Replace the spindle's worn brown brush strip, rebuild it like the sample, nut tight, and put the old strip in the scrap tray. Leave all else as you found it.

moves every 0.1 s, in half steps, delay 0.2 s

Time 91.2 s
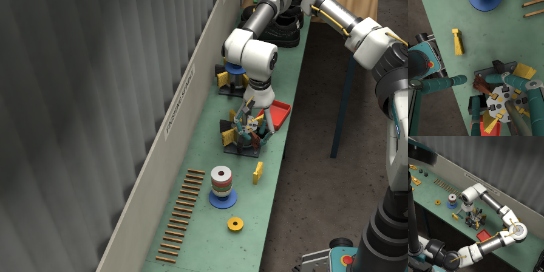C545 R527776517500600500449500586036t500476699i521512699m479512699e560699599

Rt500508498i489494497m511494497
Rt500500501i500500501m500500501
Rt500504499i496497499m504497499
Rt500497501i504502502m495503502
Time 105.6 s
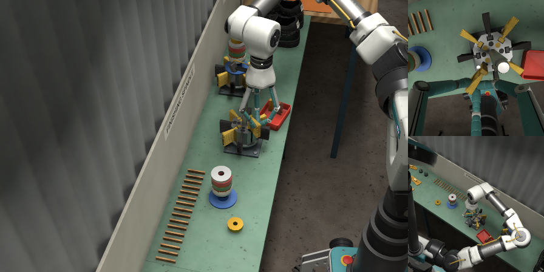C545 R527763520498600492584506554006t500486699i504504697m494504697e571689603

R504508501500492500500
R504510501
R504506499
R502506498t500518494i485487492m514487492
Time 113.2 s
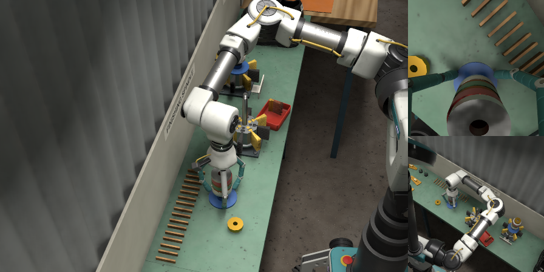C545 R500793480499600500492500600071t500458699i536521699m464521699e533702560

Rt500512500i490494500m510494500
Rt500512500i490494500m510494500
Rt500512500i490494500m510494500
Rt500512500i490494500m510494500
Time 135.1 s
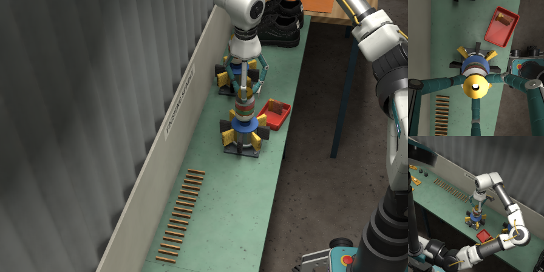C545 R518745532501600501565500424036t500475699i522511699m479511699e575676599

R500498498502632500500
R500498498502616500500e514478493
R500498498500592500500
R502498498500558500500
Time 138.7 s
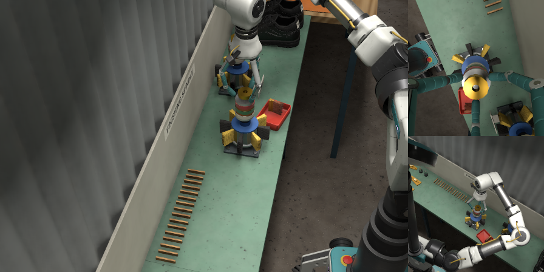C545 R518745533500600500438500579052t500468699i528516699m472516699e568692603

R503498496500370500500e495518503
R502498498500388498500
R502498498500410500500
R503496496500444500500
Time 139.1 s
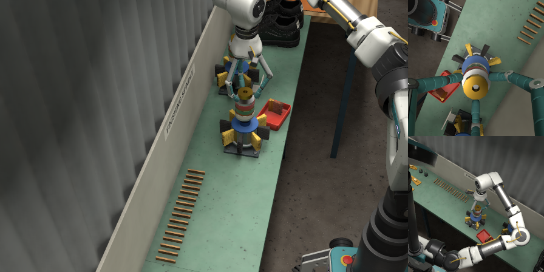C545 R518744533500600500401500515052t500468699i528516699m472516699e567694603

R503496496500472500500
hold
hold
hold
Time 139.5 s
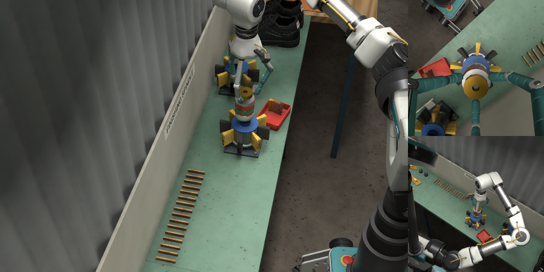C545 R518744533500600500400500490052t500468699i528516699m472516699e566695603

Rt500502500i498499500m502499500
R502498498500502500500t500508500i493496500m507497500
R500498498500514500500t500511500i490495500m510495500
R500498498500532500500t500501500i498500500m501500500
R501498496502568500500t500504498i495498498m506496498e507492504
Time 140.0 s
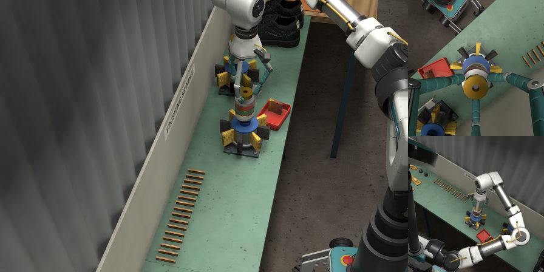C545 R518744533500600500400500492039t500474700i522512699m477514700e566695603

R501500496502602500500t500509497i489494496m511493496
R503498496502626500500e515482505
R502498498502634502500t500510497i487494496m512492496
R502498498502638502500t500510498i486493496m514490496
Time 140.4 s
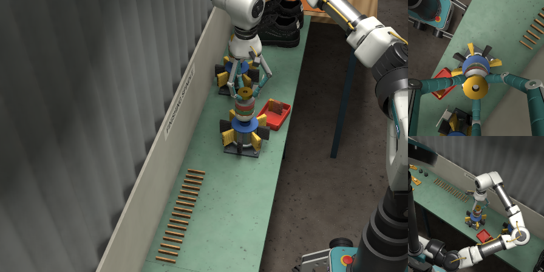C545 R518744533500600501409500541037t500475699i522511699m479514699e567693602

R502498498502638502500t500511497i484493495m514489495e514484503
R502498498500640500500
R503496496500640500500
R503498496500640500500i484494495e512484501
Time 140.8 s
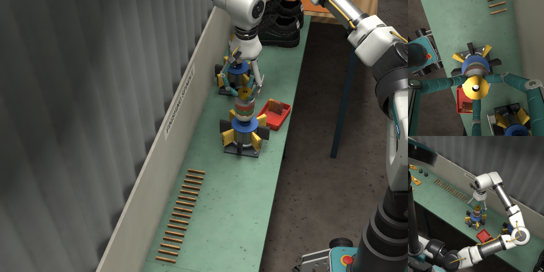C545 R518745533500600501458499591036t500475698i522511698m479513699e568691602

R503496496502638500500
R503496496502638500500
R503496496502638500500e512482501
R503498496502638500500
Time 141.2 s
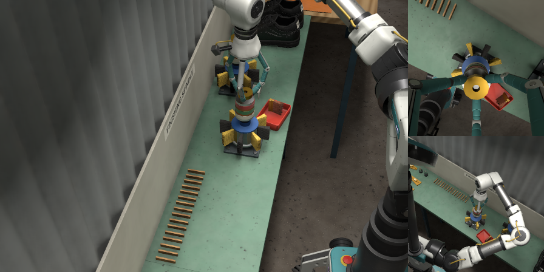C545 R518745533501600501537499593036t500475698i522511699m479513699e570687602

R503496496502638502500
R503498496502638500500e515480499
R503496496502640500500
R503496496502640500500
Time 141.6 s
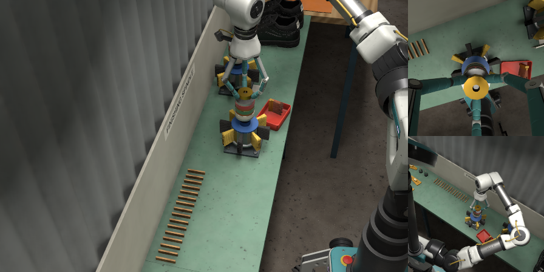C545 R518745533501600501596499527036t500475698i521511698m479513699e572683601

R503496496502640500500e513480497
R503496495502638502500
R503498495502638502500i483495495m513488495
R503498495502638500500e513478495
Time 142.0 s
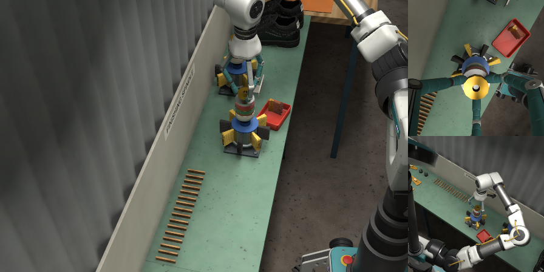C545 R518745533501600501586500448036t500475698i522511699m479513699e574679600

R501498496500638500500
R501496496500640500500e518474494
R501496496502636502500
R501496496502618500500
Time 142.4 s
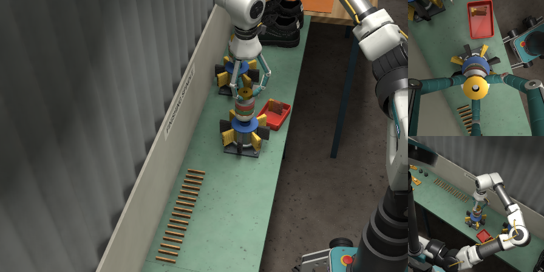C545 R518745533501600500521500402036t500475698i521511698m479512699e577674599

R501498496500594500500
R501496496500558500500
hold
hold
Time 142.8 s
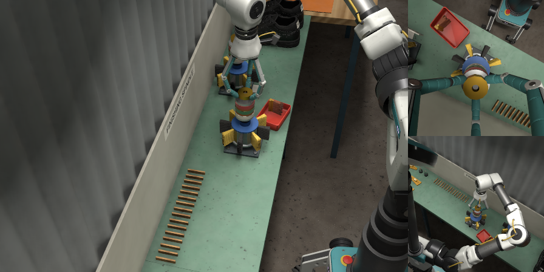C545 R518745533501600500462500407036t500475698i521512698m478512699e578671597

Ri485495495m515490495
R500496498
Rt500508498i489496497m511493497
R500496498500494500500t500503499i496499499m504497499
R500496498500482500500t500499500i501500500m499500500
R500498498500456500500t500499500i501501500e499510506
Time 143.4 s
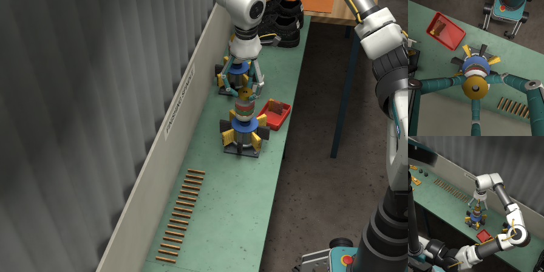C545 R518745533501600500459501409037t500474698i521512699m478512699e578671597

R500498498500426500500t500499500i501501500m498501500
R501498496500398500500t500499500i501501500
R503498496500380500500t500497500i502501500m497502500e489528514
R502498498500372500500t500498500
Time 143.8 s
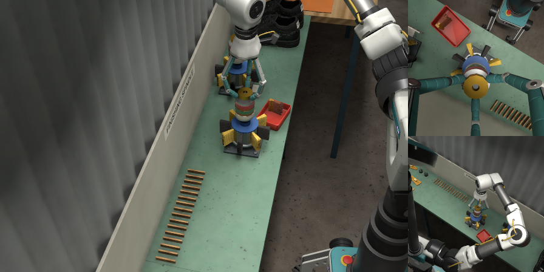C545 R518745533501600500487500401041t500472698i523513699m476513699e577673598

R502498498500368500500m499501500
R502498498500368500500i502501500m499501500e489530512
R500498498498368500500t500499500i503501500
R503498496500368500500t500498501i503501501
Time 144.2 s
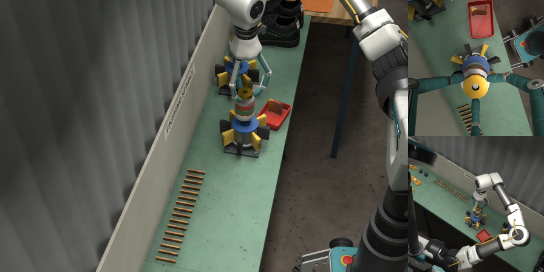C545 R518745533500600501558500418046t500470698i525514699m474515699e575677600

R503498496500366500500i502501501m499501501e490526508
R503498496500366500500
R503498496500368498500
R502496498500368500500e492522507
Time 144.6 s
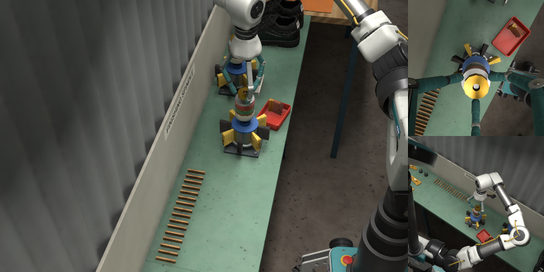C545 R518745533501600501599500483051t500468699i528516700m472516699e573681601

R502498498500368500500
R503496496498366500500
R503498496498368498500e492526509
R500498498500368500500
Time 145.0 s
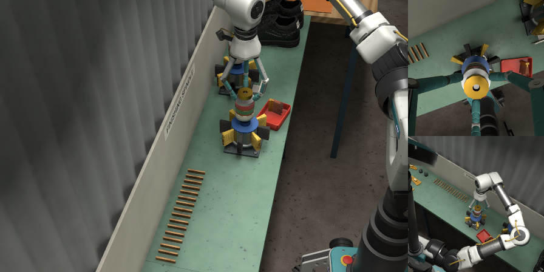C545 R518745533500600501582499557052t500468699i528516700m472516700e571685602

R500498498500368500500e494522507
R502498498500366500500
R502498498500366500500e495520505
R500498498498368500500
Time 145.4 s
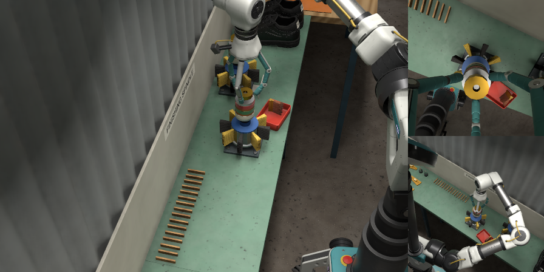C545 R518745533500600501518499598052t500468699i528516700m472516700e569688602

R503498496498368500500
R503498496500368498500e493522505
R503498496500368500500
R503496496500368500500e499516506
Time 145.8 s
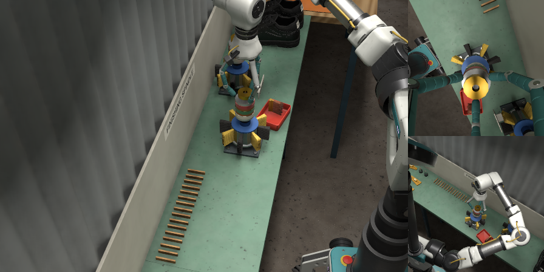C545 R518745533500600500443500582052t500468699i528516700m472516700e568692603

R502496498500370500500
R502498498500386500500
R500498498500408498500
R501498496500442500500
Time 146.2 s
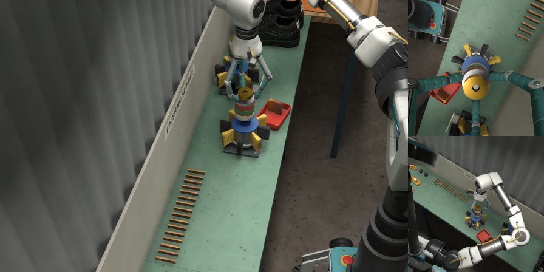C545 R518745533500600501402499520052t500468699i528516700m472516700e567695603

hold
hold
hold
hold
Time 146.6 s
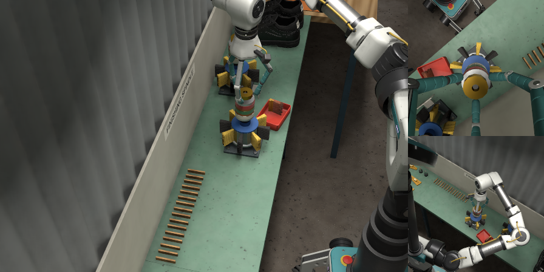C545 R518745533500600500401500486052t500468699i528516700m472516700e566696603

Rt500505500i494497500m506497500
R502498498500504500500t500511500i490494500m510494500
R502498498500514500500t500503500i498499500m502499500e507496504
R502498498500532500500t500504499i494497498m506496498
R503498496500566500500t500509497i487493495m513492495
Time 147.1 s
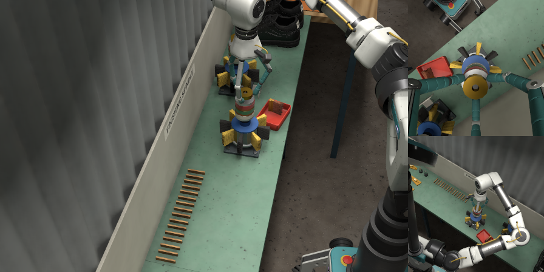C545 R518745533500600500401500487040t500474700i523513700m477513700e566696603

R503498496500602500500t500514496i482490494m518489494
R503496496502626500500m516489494e508484500
R503496496502636500500
R503496496502640500500m515488495e510482500
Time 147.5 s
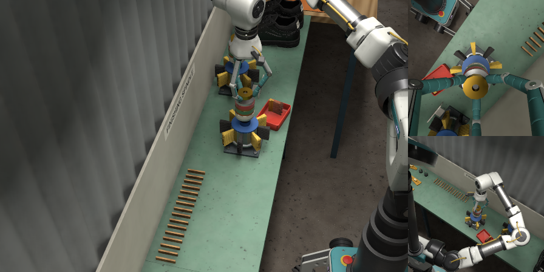C545 R518745533500600500404500529036t500475699i521512699m479513699e567694603

R503496496500640502500
R503496496500640502500e512484501
R503496496500640502500
R503496496502640500500e513478499
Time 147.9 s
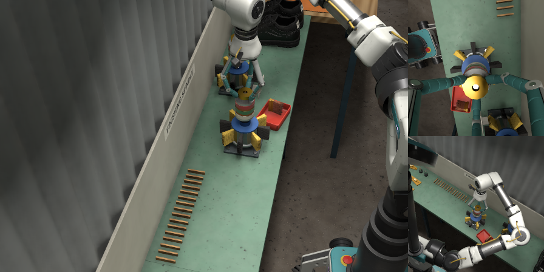C545 R518745533500600501455499589036t500476699i521513699m479513699e569691602

R501496496502640500500
R501496496502640500500
R503496496502640502500e514482501
R503496496500640502500
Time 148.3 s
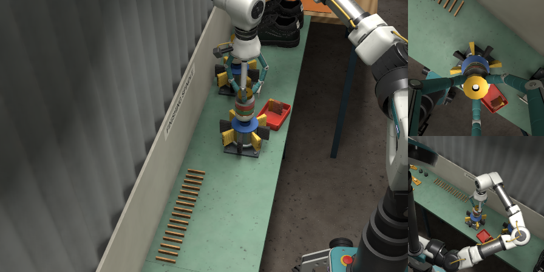C545 R518745533501600501535499594036t500476699i521513699m479513699e570687602

R501496496502640500500e515478499
R501496496500640500500
R501496496502640500500t500512497i484490495m514487495
R501496496502640502500e515480499
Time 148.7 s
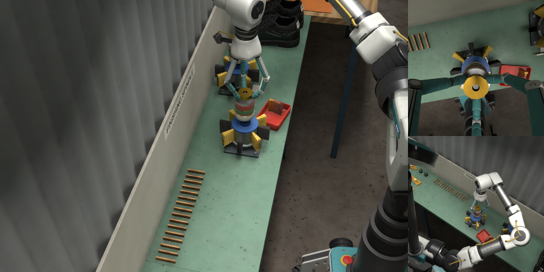C545 R518745533501600501592499538036t500475699i521512699m479513699e572683601

R501496496502640500500
R501496496502640500500e517476497
R501498496500640500500
R500496498502640502500
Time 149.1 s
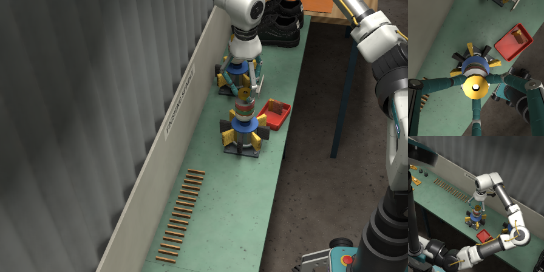C545 R518745533501600501595500468036t500475699i521512699m479513699e573680600

R502496498502640502500e517476495
R502496498502640500500
R502496498500636500500
R502498498500618500500e515480495
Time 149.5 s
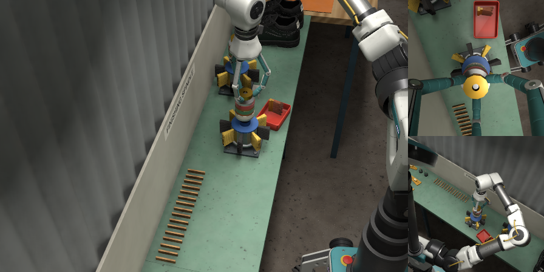C545 R518745533500600500531500405036t500475699i522512699m480513699e576674599

R502496498500594500500
R502496498502558500500
Rm514486495
hold
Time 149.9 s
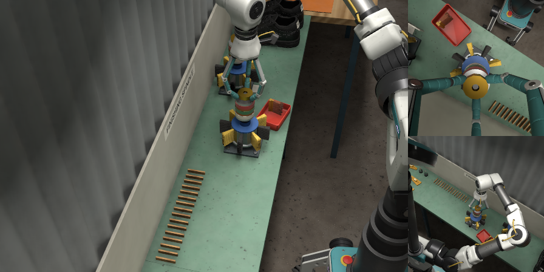C545 R518745533500600500466500406036t500475699i521512699m479513699e578671598

R502496498500502500500
hold
hold
R502496498500494500500t500509498i488493497m511490496
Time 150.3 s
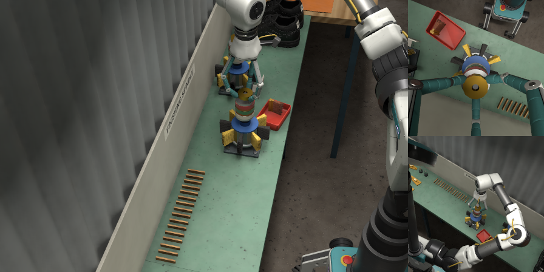C545 R518745533500600500459501409036t500475699i521512699m479512699e579671597

R502496498500482500500t500503499i496497499m504497499
R502496498500454500500t500499500i501500500m499500500
R502498498500426500500t500499500i501500500m499501500
R502498498500398500500t500498500i502500500m499501500e490524510
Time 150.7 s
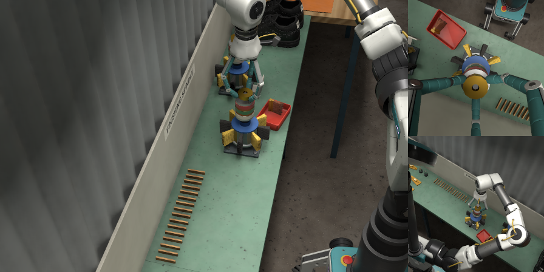C545 R518745533500600500468500405039t500474699i522514700m478513700e578672598

R501498496500382500500t500498500i502500500m498501500
R501498496500372500500t500495500i505502500m495503500
R501498496500370500500e486528509
R502498498500368500500
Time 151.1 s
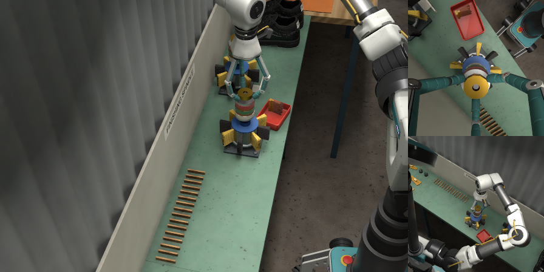C545 R518745533500600500532500405046t500470699i525515700m475514700e576675599

R503498496500368500500
R503498496500368500500e490526508
R503498496500368498500
R502496498500368498500
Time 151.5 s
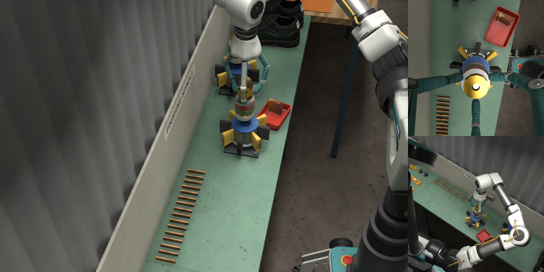C545 R518745533500600500584500446052t500468699i528516700m472516700e574679600

R503498496500368500500e492524509
R500498498498368500500
R503498496498368500500
R503498496500368500500e494524509
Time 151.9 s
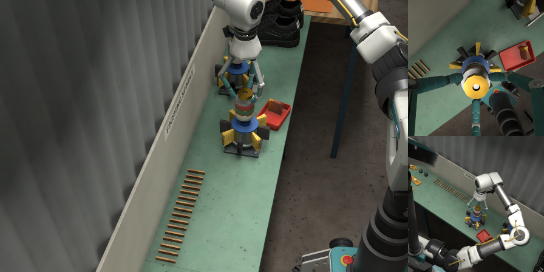C545 R518745533501600501595499530052t500468699i528516700m472516700e572683601

R502498498500368500500
R502498498500368500500
R502496498498368500500e494524507
R500498498498368500500
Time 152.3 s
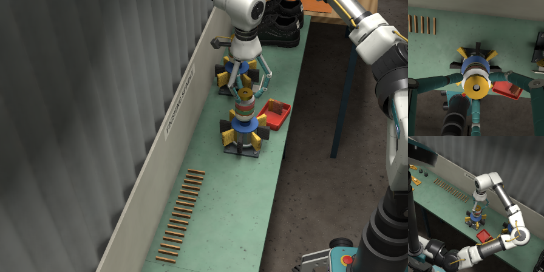C545 R518745533500600501547499588052t500468699i528516700m472516700e570687602

R500498498500368500500e498518508
R503498496500368500500
R503498496500368500500
R503498496500368498500e493522505
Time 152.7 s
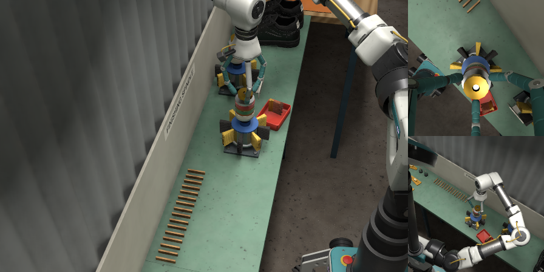C545 R518745533500600501481499598052t500468699i528516700m472516700e569690602

R502498498500368500500
R502498498500368500500
R503496496500372500500e499516506
R503498496500388498500
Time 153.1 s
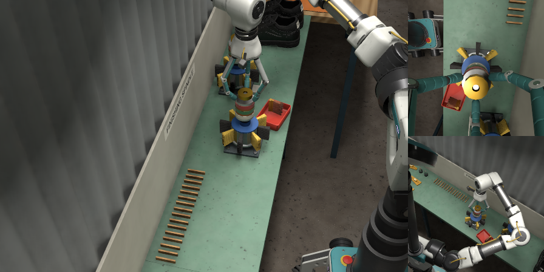C545 R518745533500600501412499548052t500468699i528516700m472516700e567693603

R501496496500410498500
R501498496500442500500
hold
R502498498
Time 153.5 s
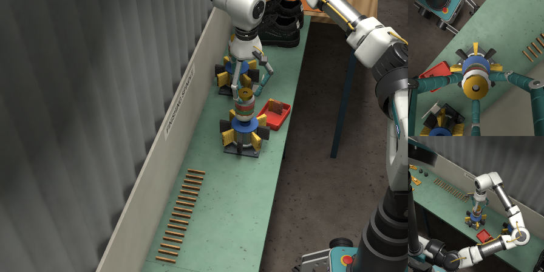C545 R518745532500600501400500493052t500468699i528516700m472516700e566695603

hold
hold
Rt500505501i495497500m505497500
R502498498500504500500t500510501i490494500m510494500
R502498498500514500500t500511500i490494500m510494500
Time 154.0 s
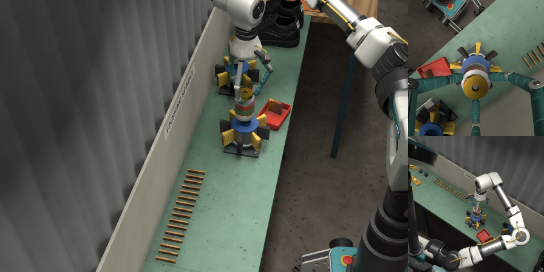C545 R518745533500600501401500489049t500469699i527515700m473515700e566695603

R502498498500532500500t500503499i496498499m504498499
R501498496500568500500t500508497i491495496m510494496
R501498496500602500500t500509496i488494495m511492495e508490502
R501498496502626500500t500509497i489495496
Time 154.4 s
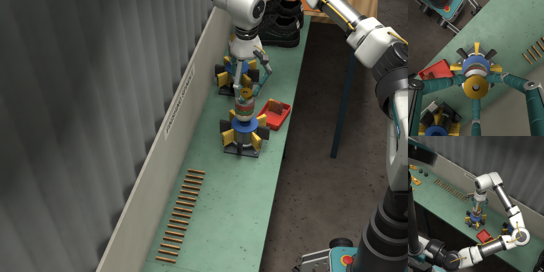C545 R518745533500600500400500506038t500474700i522512700m478513700e567695603

R503496496502636500500e514480503
R503496496502638500500i489495497
R503496496500638502500t500511497i487494496m513491496
R503496496502638502500t500512497i485493495m514490495e514484503
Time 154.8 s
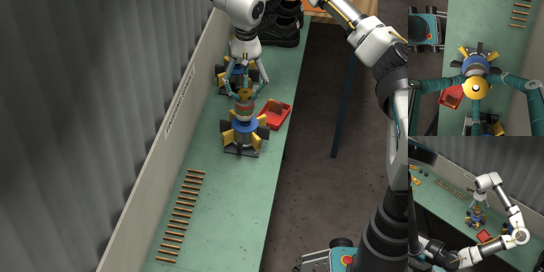C545 R518745533500600501432500573037t500474699i521512699m478513699e568692602

R503496496502640502500i484492495m515489495
R503496496502640500500t500512497e516480503
R500496498500640500500
R502496498500638500500
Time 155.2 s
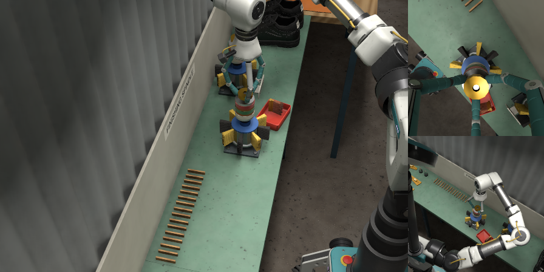C545 R518745533500600501507499600037t500475699i521512699m478512699e569689602

R502496498502638500500e512482501
R503496496502638500500
R503496496502640502500
R503496496502640502500e515480499
